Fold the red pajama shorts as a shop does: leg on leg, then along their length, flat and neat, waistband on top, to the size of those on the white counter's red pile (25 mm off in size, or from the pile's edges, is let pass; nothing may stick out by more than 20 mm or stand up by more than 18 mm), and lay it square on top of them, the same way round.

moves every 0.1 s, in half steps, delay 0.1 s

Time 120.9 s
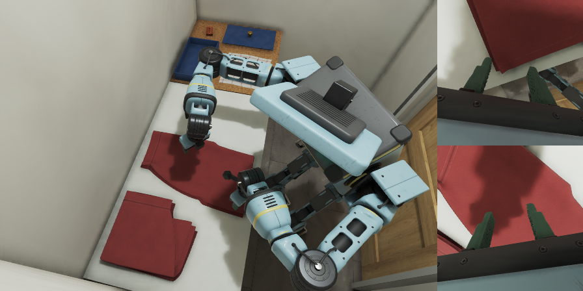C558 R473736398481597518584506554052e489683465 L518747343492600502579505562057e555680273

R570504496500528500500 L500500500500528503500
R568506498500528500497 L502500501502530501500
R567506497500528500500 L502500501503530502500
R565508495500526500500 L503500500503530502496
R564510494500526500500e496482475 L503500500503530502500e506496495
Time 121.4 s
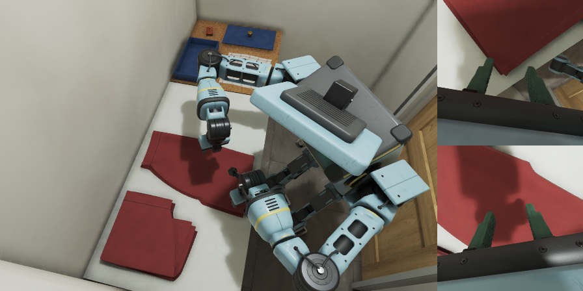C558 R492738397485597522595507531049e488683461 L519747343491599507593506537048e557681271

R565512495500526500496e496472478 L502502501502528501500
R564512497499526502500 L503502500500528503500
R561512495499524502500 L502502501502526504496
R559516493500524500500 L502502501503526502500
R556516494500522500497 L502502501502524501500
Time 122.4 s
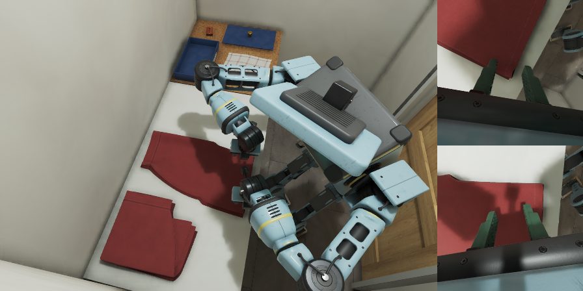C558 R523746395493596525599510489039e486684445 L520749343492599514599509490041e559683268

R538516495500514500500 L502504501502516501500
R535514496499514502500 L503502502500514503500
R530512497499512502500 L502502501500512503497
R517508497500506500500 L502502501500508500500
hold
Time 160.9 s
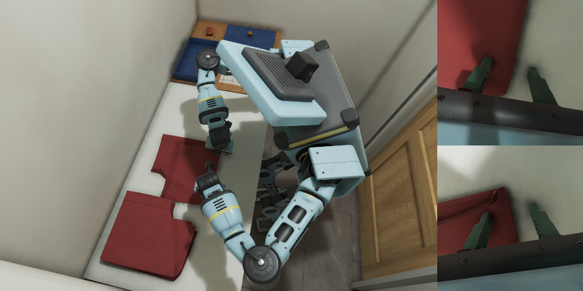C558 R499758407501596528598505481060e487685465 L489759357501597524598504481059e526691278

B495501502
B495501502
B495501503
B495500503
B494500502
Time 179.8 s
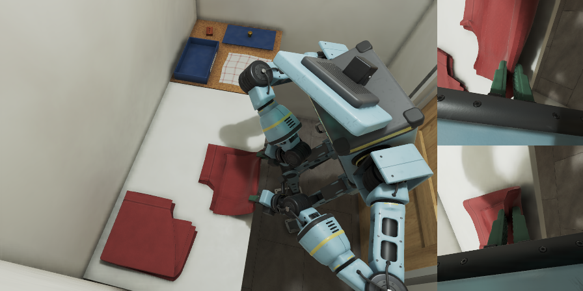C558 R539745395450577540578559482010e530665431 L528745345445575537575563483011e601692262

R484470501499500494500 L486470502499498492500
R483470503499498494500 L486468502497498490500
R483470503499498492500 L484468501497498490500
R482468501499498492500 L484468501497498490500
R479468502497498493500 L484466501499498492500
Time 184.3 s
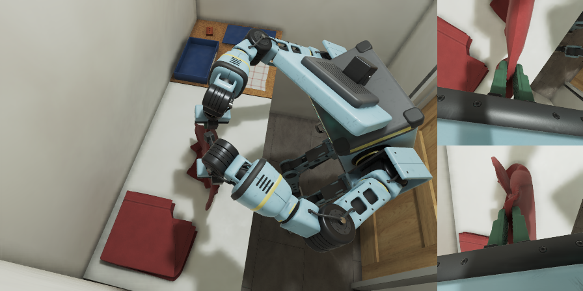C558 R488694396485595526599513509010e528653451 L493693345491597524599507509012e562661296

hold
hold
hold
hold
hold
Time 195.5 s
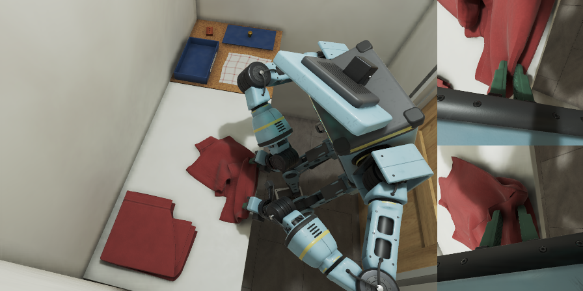C558 R535753389460584537585549481030e529671431 L523752340458584534585550481012e597692264

hold
R504494495
R509488491
R510484490
R510482490
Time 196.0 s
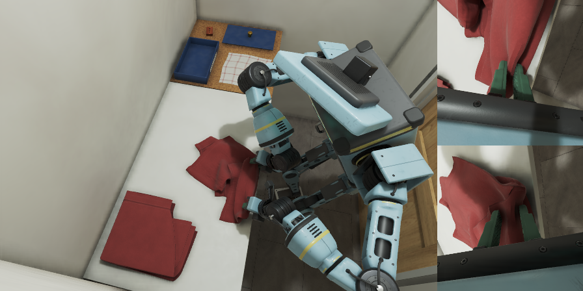C558 R536750388460584538585549481030e529670430 L523752340458584534585550481012e597692264

R508482489
R507480490
R505478494e500494503
R504476495 Le501496498
R502474497
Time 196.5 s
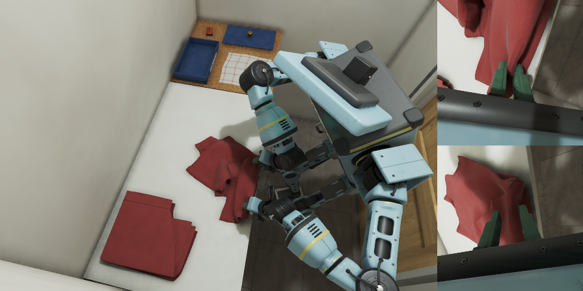C558 R538745386460584537585549481030e530668429 L523752340458584534585550481012e597692264

R500472497
R493472503499496494500
R487468508499490487500
R477464515499486484500
R466462523497486483503
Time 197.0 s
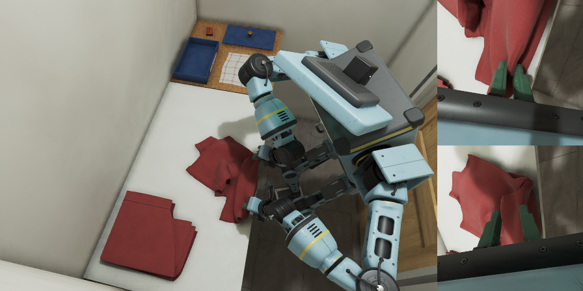C558 R535736387464587534590542486030e528663436 L523752340458584534585550481012e596692264

R456464527497486483500
R450470531497484483500
R446478530499484482500
R447488528500484483500
R445498524501480486500
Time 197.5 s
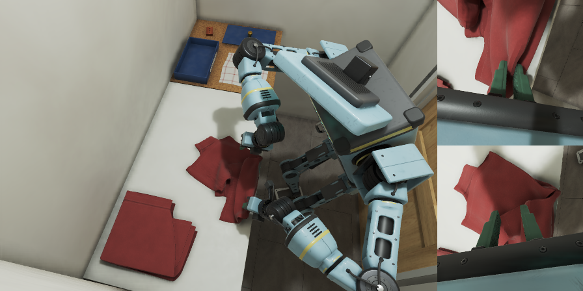C558 R522729395475593528596526499033e524662454 L523752340458584534585550481012e596692264

R441504524503478490500
R438508524504478491500
R436512523504476488500
R434514523504476488500
R434514523504478491500
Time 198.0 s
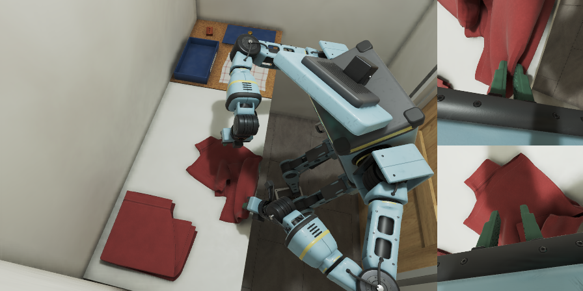C558 R504731402480594526597515521033e522667463 L523752340458584534585550481012e596692264

R438516521504478491500
R439516520504478491500
R444518519503478490500
R449518520503480490500
R457518518503484492500
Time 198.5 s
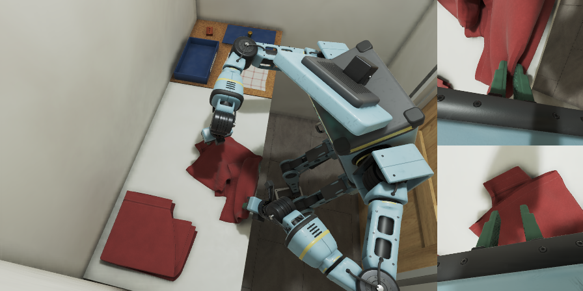C558 R488736407484595526591504541033e520672465 L523752340458584534585550481012e596692264

R461520516502488497500
R465524514501492498500
R469526515501492498500
R473528513501494498500
R475528511500494500500
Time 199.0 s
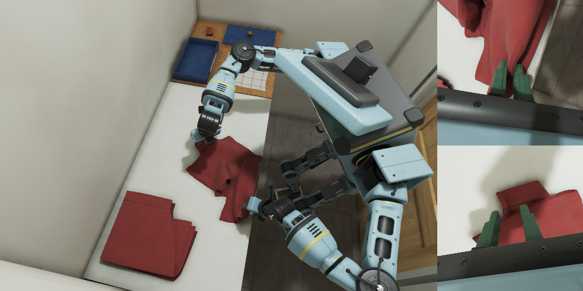C558 R479742412485595526587500548033e520677466 L523752340458584534585550481012e596692264

R479528509500494500500
R483526510501496498500
R484524508501496498500
R487520508500496500500
R494510505
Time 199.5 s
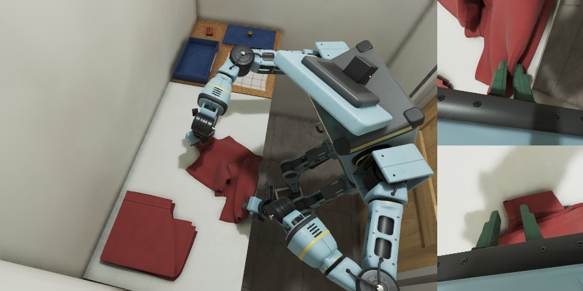C558 R474749414485595526585499553033e519681465 L523752340458584534585550481012e596692264

R499504502
hold
hold
hold
R500504500
R500510503
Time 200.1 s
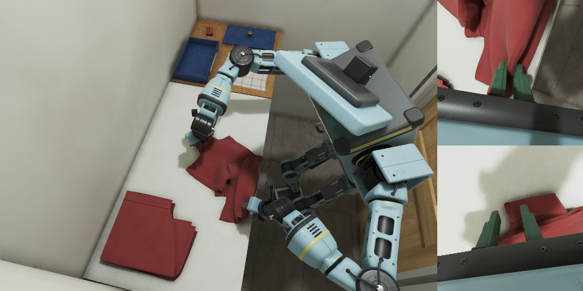C558 R474750414485595526585499553033e519682466 L523752340458584534585550481012e596692264

R500514503
R500516503
R500516503
R501518506502500501500
R500518503
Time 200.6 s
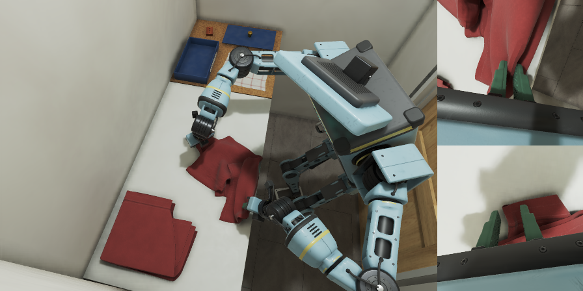C558 R474754415484595526585499553033e519684466 L523752340458584534585550481012e596692264

R500516503
R502514501
R500514500
R500514500
R500512500
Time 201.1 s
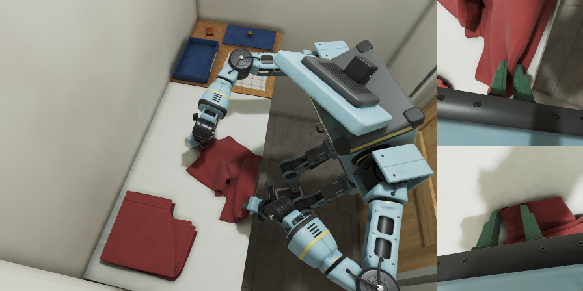C558 R474759415484595527585499553033e519686466 L523752340458584534585550481012e596692264

R500508500
R500506500
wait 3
R502506501499500502496
R502506501499500502492e501494506
R503506502
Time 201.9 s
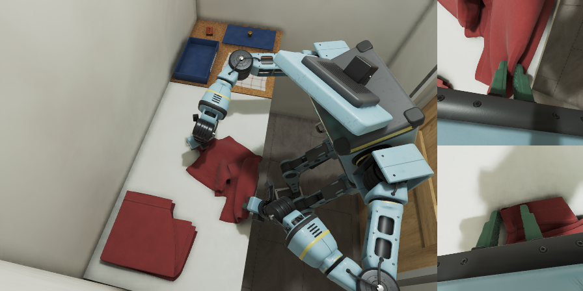C558 R474759416484595526585500553025e519686466 L523752340458584534585550481012e596692264

R503506502500500500495
hold
R503506502500500500496
hold
R503506502500500500495
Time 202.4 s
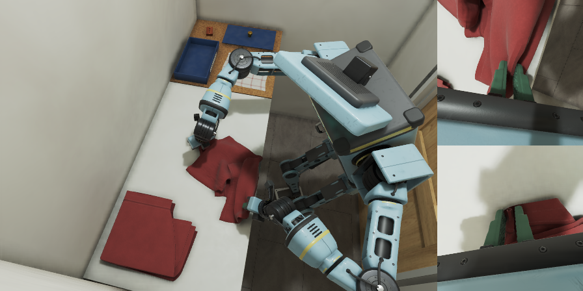C558 R475759416483595526585500553016e519685467 L523752340458584534585550481012e596692264

R505506504
R503506502498500499497
R503506502
R504506505500500500497
R504506505
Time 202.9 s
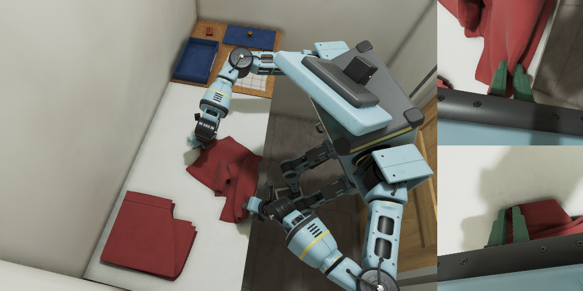C558 R476759416484595526585500553006e519685468 L523752340458584534585550481012e596692264

R504506505
R503506502501500498500
hold
R502506501501500498496
hold
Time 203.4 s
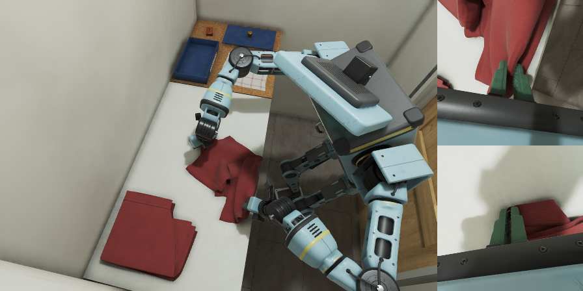C558 R476759417484595526585500553004e519685468 L523752340458584534585550481012e596692264

hold
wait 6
R499500504500498500500
R498494506500496500500
R495486506502494501500
R494480505502494501500
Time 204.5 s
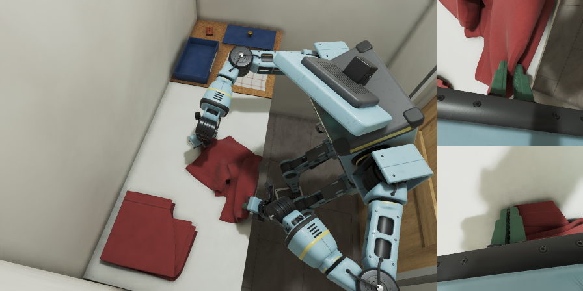C558 R476758418483595526583500555003e519684469 L523752340458584534585550481012e596692264

R495478506502494501500
R497478508502494501500
R496476509502492501500
R495474511502490501500
R496472512502490501500
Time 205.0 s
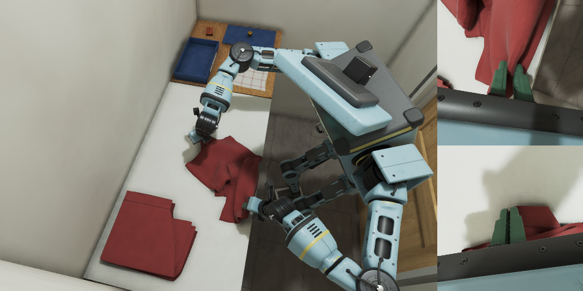C558 R475751420480594526579500561003e519680472 L523752340458584534585550481012e596692264

R501472513504490501500
R502470514506486502500
R503468517506482502500
R506468519507482500500
R508468520507482500500
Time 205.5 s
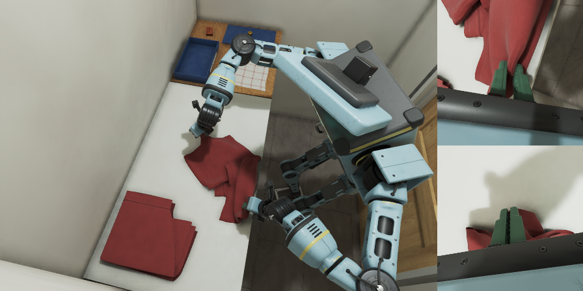C558 R475743424475593528570498571003e521675477 L523752340458584534585550481012e596692264

R508468523506480502500
R507468525506480502500
R510468524507480500500
R510470524507480500500
R509470521507480500500
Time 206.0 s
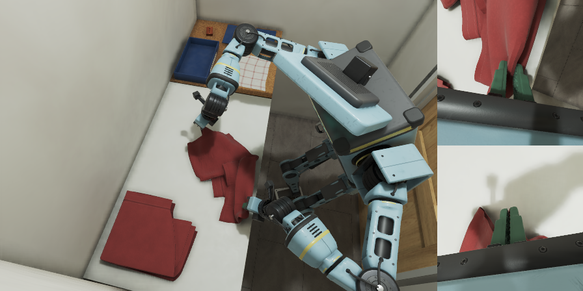C558 R478734430468591528555494583003e523669485 L523752340458584534585550481012e596692264

R510474520506480502500e512478524
R509476519505480504500e514478528
R510478517503480502500
R511478515502482504500
R511480515502482504500
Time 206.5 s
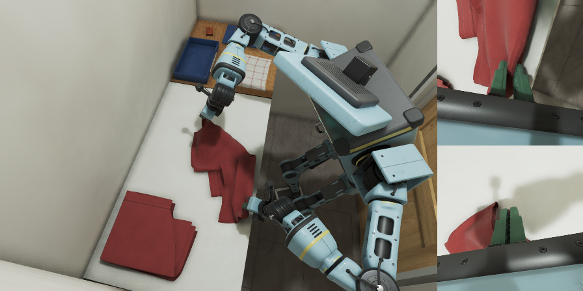C558 R481727435461589525539491592003e527664493 L523752340458584534585550481012e596692264

R512480514500482503500
R513482512500484503500
R512484511500484503500
R512488511500484503500
R512488511502488501500
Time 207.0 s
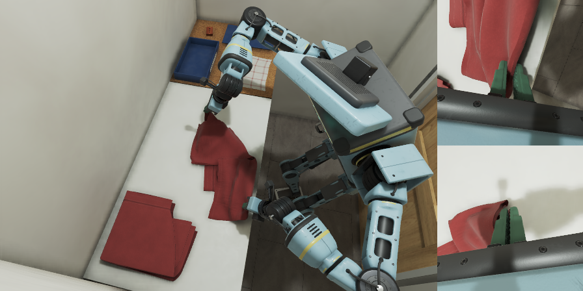C558 R484723439455587519524492597003e531663501 L523752340458584534585550481012e596692264

R511488508502488501500
R510490507500488503500
R508494506500492503500
R505496504502496501500
hold
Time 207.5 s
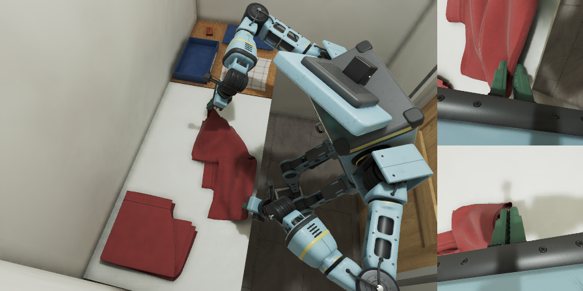C558 R487721441452586515516491598003e534662505 L523752340458584534585550481012e596692264

hold
hold
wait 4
L500500500500500500510
L500500500500500500506
hold
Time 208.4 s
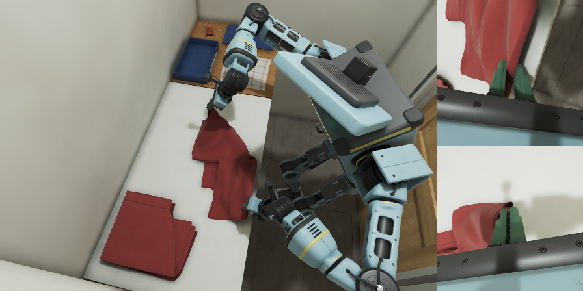C558 R487721440452586516516491598003e533662505 L523752340458584534585550481020e596692264

hold
L500500500500500500508
hold
R500500500
hold
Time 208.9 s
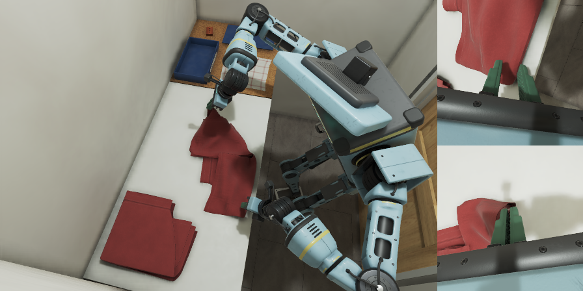C558 R487721441452586516516491598003e533662505 L523752340458584534585550481026e596692264

L500500500500500500504
hold
L501500498
L505494496
L507486493
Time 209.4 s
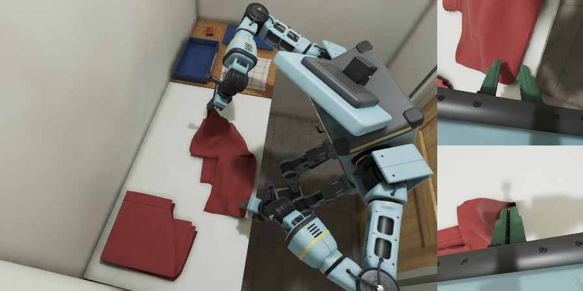C558 R487721441452586516516491598003e533662505 L524752340458584534585550481030e597692264

L510482490
L510482490
L509480491
L507480493
L506478495
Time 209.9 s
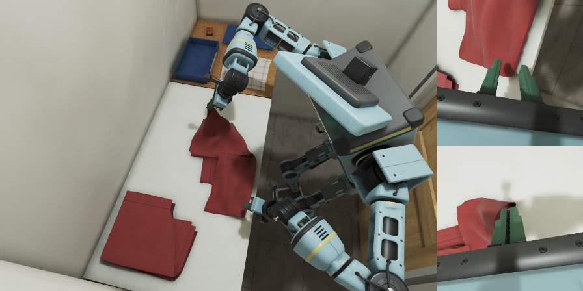C558 R487721441452586516516491598003e533662505 L526747337458584534585550481030e601690262

L504476495e511486495
L502476497e507486497
L501478498500498500500e504486498
L500478500501492496500e492488504
L495474504499486492500e480488508
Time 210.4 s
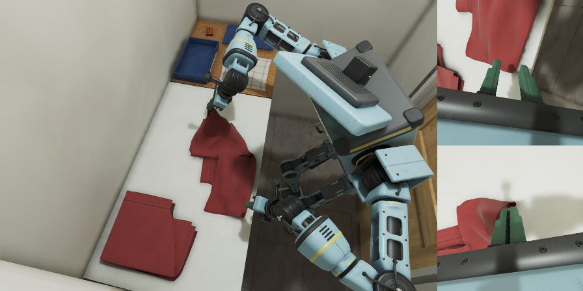C558 R487721440452586516516491598003e533663505 L527740336458585533586549483030e602687262

L487474511498480489500e463486513
L483474517499476487500
L478476521501474486500
L474474526501474486503
L471480526498474486500
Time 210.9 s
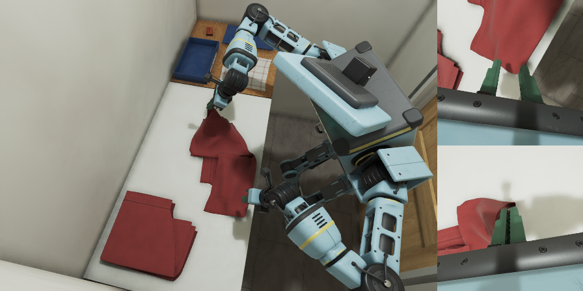C558 R487721441452586516516491598003e533663505 L522733341463590524593538503030e590682267

L468486526499474487500
L468494524504472488500
L468500521505468489500
L466504520505466489500
L465506521506468492500e460492531
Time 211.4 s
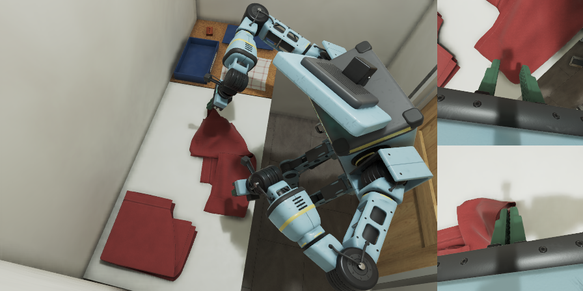C558 R487721440452586516516491598003e533663505 L513731348468593517591526531033e576679276

L463508520506468492500
L461510519506466492500
L460512521507466490500
L460512521506468492500
L461512519506468492500
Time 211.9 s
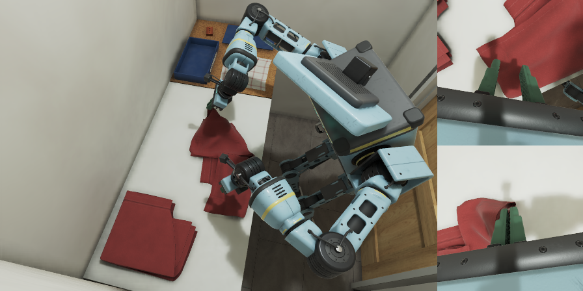C558 R487721441452586516516491598003e533662505 L502734353471595513579516559033e565679285

L464512519506468492500
L466514520506470492500
L469514519506470492500e471504536
Re502496501 L470514518506470495500e477500532
L473512517505472496500
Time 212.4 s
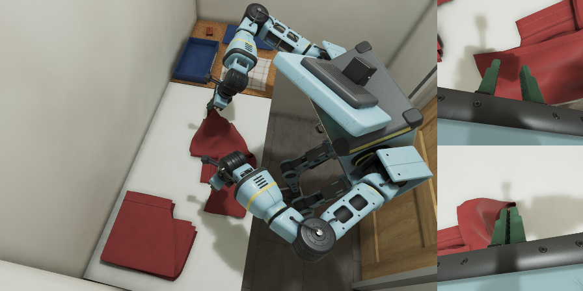C558 R487721441452586516516491598003e534663505 L493738358475596510559506581033e558681295

L474512518504472498500
L478518516504472498500
L479518515503474500500
L481518516503476500500
L484518515503478500500
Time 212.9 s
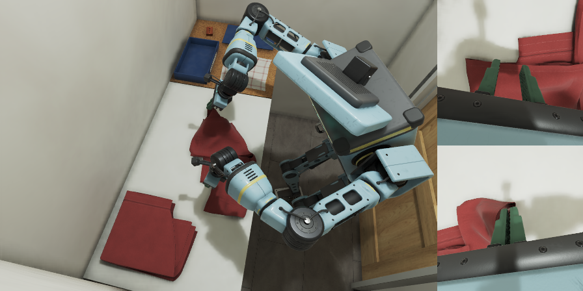C558 R487721441452586516516491598003e534662505 L486743363475596507536502593033e553683302

L485518514503480500500
L486518512501482498500
L487516511501482498500
L489514512502484501500
L491510509502488501500
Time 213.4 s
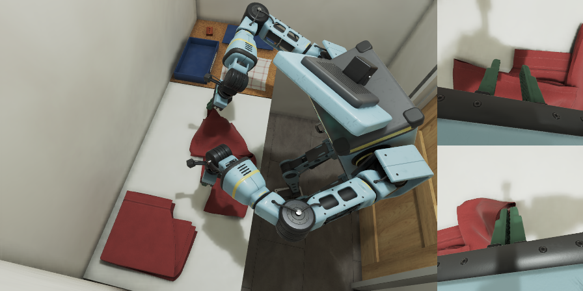C558 R487721441452586516516491598003e534662505 L483747366474596505519500598033e550686308

L496506505501492498500
hold
L500500500500500500500
hold
L500502500
L499506504
L500510507500498500500
